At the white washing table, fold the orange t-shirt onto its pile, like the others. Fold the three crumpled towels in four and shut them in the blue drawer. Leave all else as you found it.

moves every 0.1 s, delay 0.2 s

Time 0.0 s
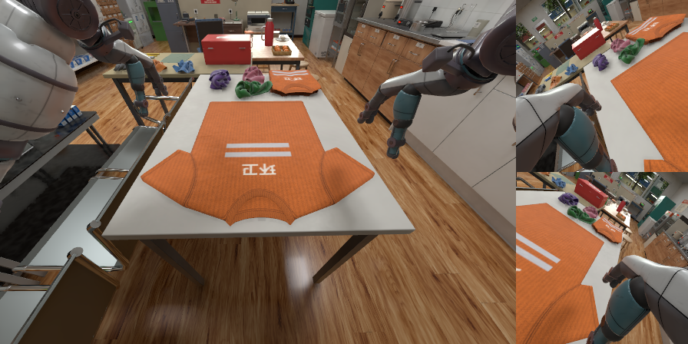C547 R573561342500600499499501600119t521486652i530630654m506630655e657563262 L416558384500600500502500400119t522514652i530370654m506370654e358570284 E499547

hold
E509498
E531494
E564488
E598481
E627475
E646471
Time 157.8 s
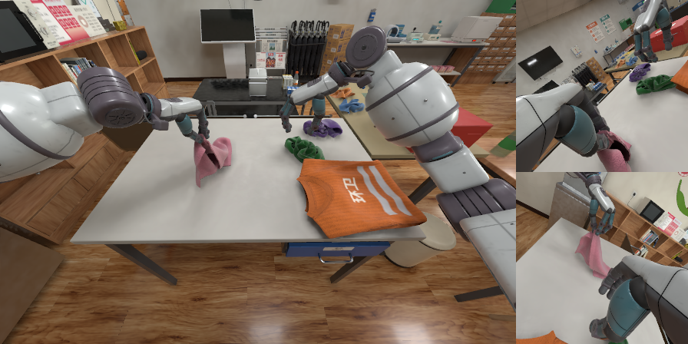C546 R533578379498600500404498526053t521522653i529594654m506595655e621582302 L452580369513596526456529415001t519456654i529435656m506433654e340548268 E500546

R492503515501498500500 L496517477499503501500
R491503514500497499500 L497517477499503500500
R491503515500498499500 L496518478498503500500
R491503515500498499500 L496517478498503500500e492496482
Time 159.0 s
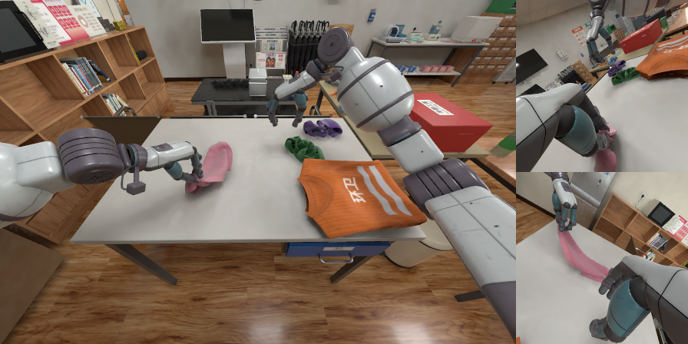C546 R523582396500600500401500517053t521522653i529594654m506595655e605578313 L449599344515597521446526420001t519456654i529435656m506434653e331548247 E500546

L500500500
hold
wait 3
R497501500500502500500t500504500i500498500m500496500 L498500501500501501500
R493502499500504500500t500505500i500496500m500495500 L495500502
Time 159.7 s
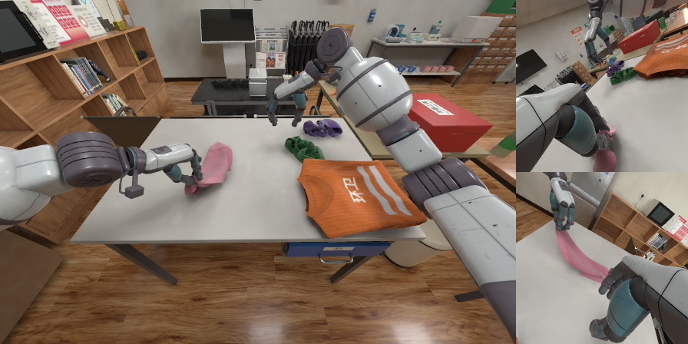C546 R523582397500600500402500517053t521522653i529594654m506595655e605578314 L448600343515597521445526421001t519456654i529435656m506434653e331548245 E500546

R488504498500507500500 L490500503499502501500
R485504498500510500500t500501500i500501501m500499500 L487500504498504501500
R481506498500513500500t500504499i500498500m500498499 L484499506498505501500
R479507498500514500500t499500500i500499500m500499500 L481500508498505501500
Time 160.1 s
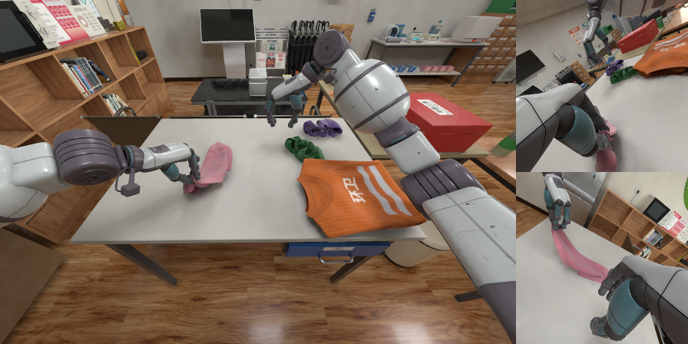C546 R520583396500600500403500524044t522526653i529591654m506590655e604579314 L446600344514597520443525422001t519456654i529435656m506434653e331548245 E500546

R478508498500515501500t500501500m500499500 L481500508498505501500
R478508497500515501500t500504500i500497500m500498500e497506498 L481501508498506502500
R478509497500515500500t501500500i501500500m500501500 L481501508499506502500
R479509498501515500500t500499500i500499500m500501500 L480501508499506502500
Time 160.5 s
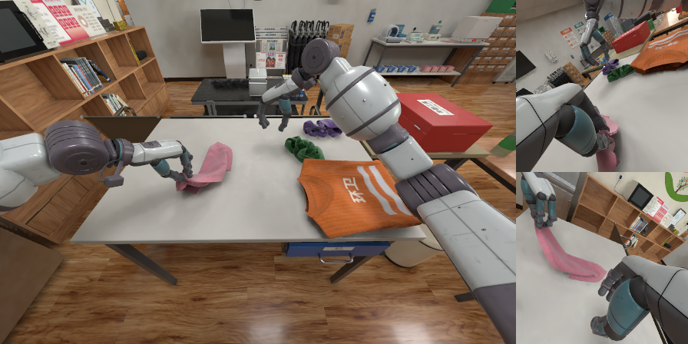C546 R512586395500600499410500543042t521527653i529590654m506589654e603582313 L438600347514598517437522426001t519456654i529435656m506434653e330546242 E500546

R478510498501515500500 L479502508498505501500
R478509498501515500500 L479501509498505501500
R477509498500515500500 L480501510498506502500
R478510497500515500500 L480501510498506502500
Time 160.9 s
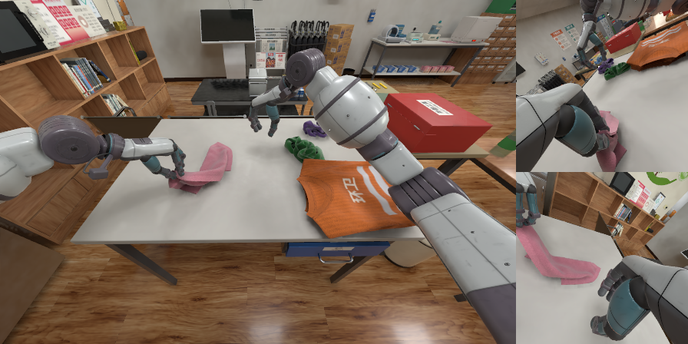C546 R503590395500600500421500562042t521527653i529589654m506589654e600585313 L430601350513598514431519431001t519456654i529435656m506434653e329545241 E500546

R479511498500515500500 L480502510498506502500
R478511497501515500500 L479502510499506502500
R478511497501515500500 L479503510499506502500
R478510498500515500500 L479503511499506502500
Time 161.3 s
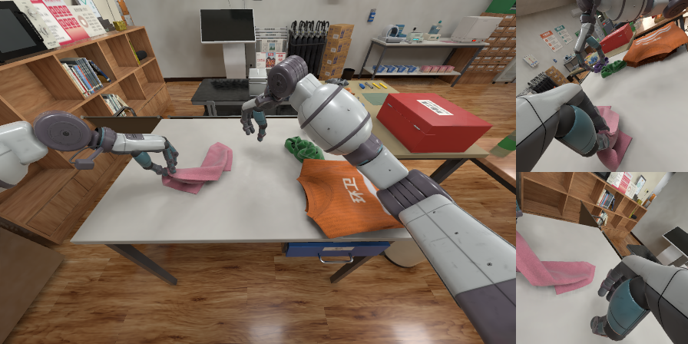C546 R494594394500600499436501577042t521527653i529589654m506589654e595588314 L422601354512599510424516437001t520456654i529435656m506434653e329545241 E500546

R478511498500515500500 L479503511499506502500
R478513498500515500500 L479503512499507502500e502500508
R479513498501515500500 L479504512499507502500e502498509
R478513498501514500500 L478504512499506502500e503501510
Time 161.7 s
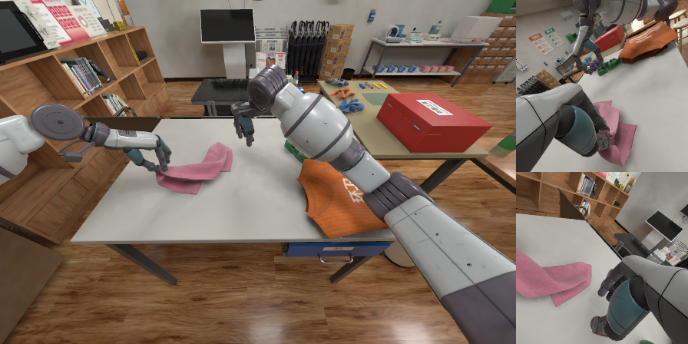C546 R485599392500600499454500589042t521527653i529589654m506589654e587591315 L413602358510599508419513443001t520456654i529435656m506434653e330546243 E500546

R478513498500514499500 L478504512498506502500e503503510
R478512498500515499500 L478504512499506502500
R480513498500514499500 L480505512499506502500
R483511498501512500500e481503502 L482504510499505501500
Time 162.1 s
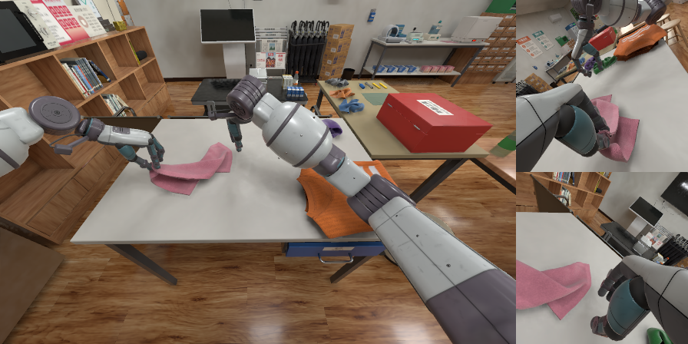C546 R476604392500600499473501596042t521527653i529589654m506589654e578595316 L404604363509599505413510451001t520456654i529435656m506434653e331546247 E500546

R487508498501509500500 L487503508499504501500
R492505499500506500500 L491502505
R496502499500503500500 L496501503500501501500
R499501500
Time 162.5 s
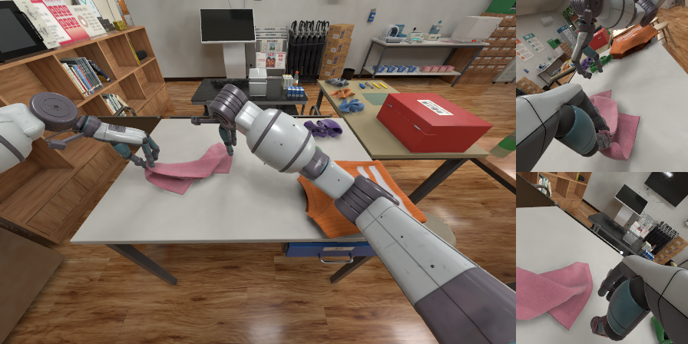C546 R470608391500600500489500599042t521527653i529589654m506589654e569596317 L398606366508600504410509457001t520456654i529435656m506434653e332548251 E500546

hold
hold
hold
hold
Re504493503
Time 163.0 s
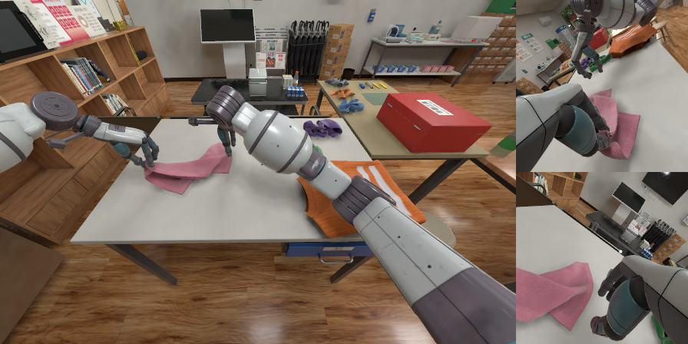C546 R469608391500600500490500600042t521527653i529589654m506589654e568597317 L397606367507600504410508457001t520456654i529435656m506434653e333548251 E500546

Re511481508
R500499501e517471512
Re518468513
Re517467512
Re516466511
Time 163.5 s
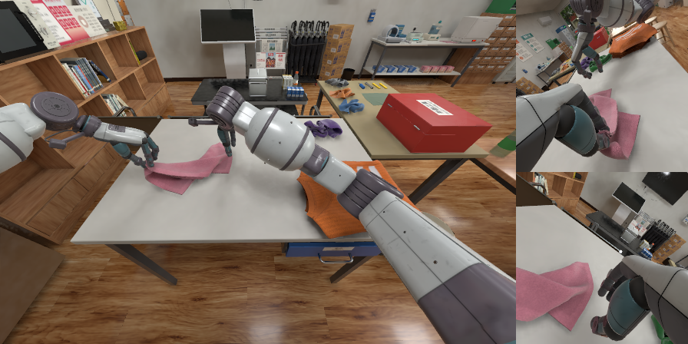C546 R469609391500600500491500600042t521527653i529589654m506589654e572591320 L397606367507600504410508457001t520456654i529435656m506434653e333548252 E500546

Re514464510
Re513465509
Re511463509
Re509466507
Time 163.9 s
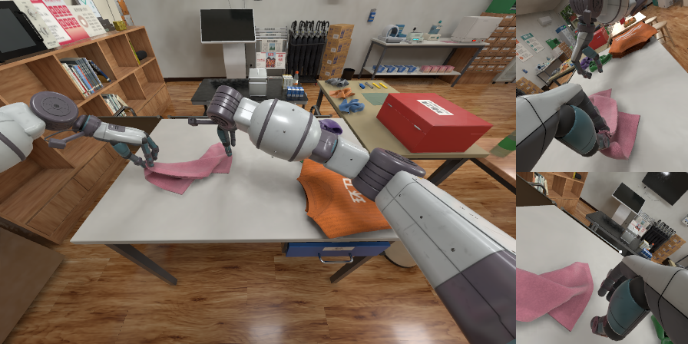C546 R469609391500600500490500600042t521527653i529589654m506589654e578577324 L397606367507600504410508457001t520456654i529435656m506434653e333548251 E500546

R500499500
hold
hold
hold
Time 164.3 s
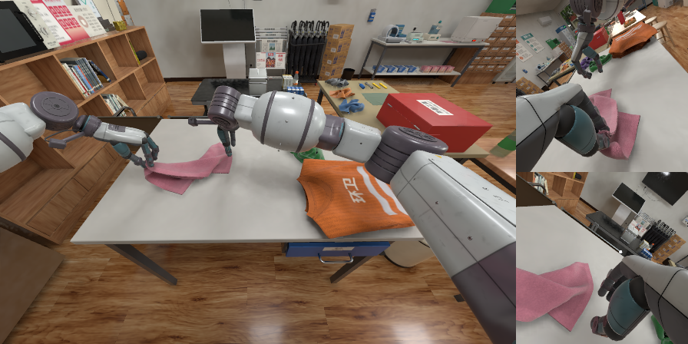C546 R469608391500600500490500600042t521527653i529589654m506589654e581564327 L397606367507600504410508457001t520456654i529435656m506434653e333548252 E500546

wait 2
R498502500t500502500i500498500m500497500
R495506501500501500500t500503500m500499500
R492510502500502500500t500500501i501500500m500499500
R490513502500503500500t500501500i500499500m500499500
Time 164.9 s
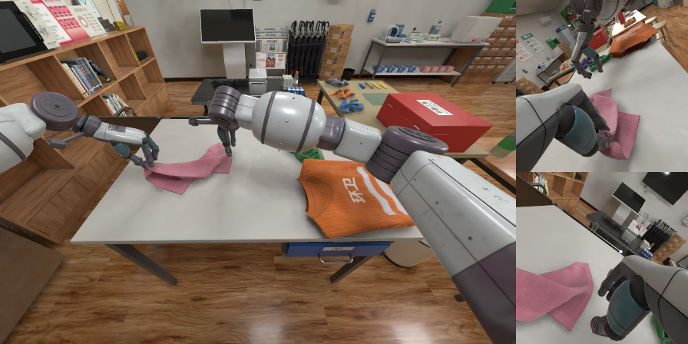C546 R469609391500600500490500600041t521527653i529589654m506589654e581565327 L397606367507600504410508457001t520456654i529435656m506434653e333548252 E500546

R489516501500503500500t500507499i500496499m500497499e487506502
R489519501500504500500t500502500i500499500m500499500e486506502
R490520502501504500500t500499500
R492520501501504500500
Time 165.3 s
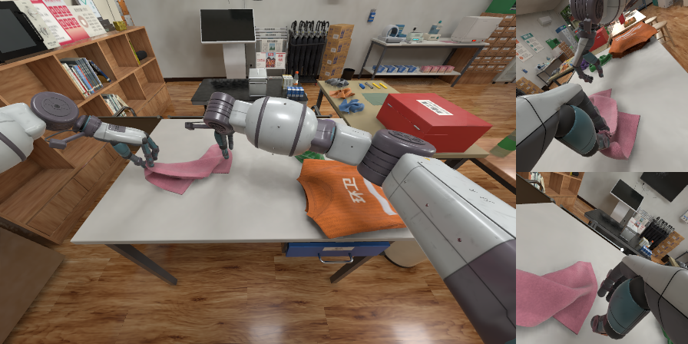C546 R465614392500600500494500600037t522530653i530586654m506587654e577567328 L397606367507600504410508457001t520456654i529435656m506434653e333548251 E500546

R495521500
R497520500500501500500
R498520500
R499518501e498505499
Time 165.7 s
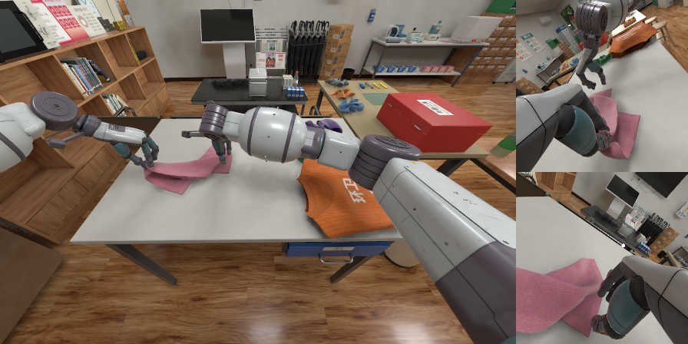C546 R462622392500600500499500600037t521529653i530586654m506587654e572571327 L397606367507600504410508457001t520456654i529435656m506434653e333548251 E500546

R499514500e499503499
R500509500
R500505499
hold
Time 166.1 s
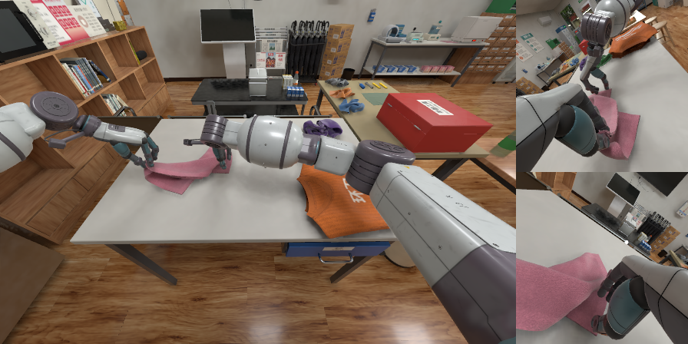C546 R461629392500600500499500600038t521529653i530586654m506587654e571574327 L397606367507600504410508457001t520456654i529435656m506434653e333548251 E500546

hold
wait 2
R500502500
R500503500
R500504500
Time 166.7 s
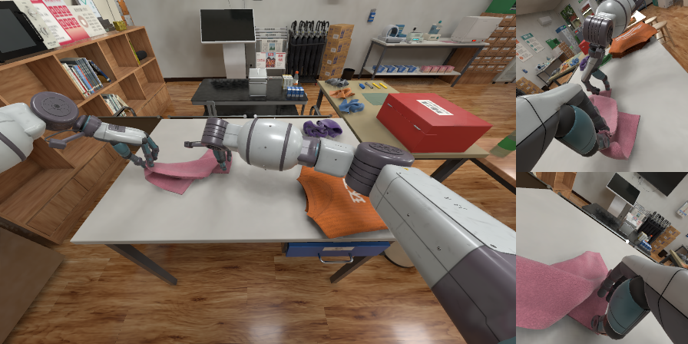C546 R461630392500600500499500600038t521529653i530586654m506587654e571575326 L397606367507600504410508457001t520456654i529435656m506434653e333548251 E500546

R500503501
R500504500
R500503500
R500503500
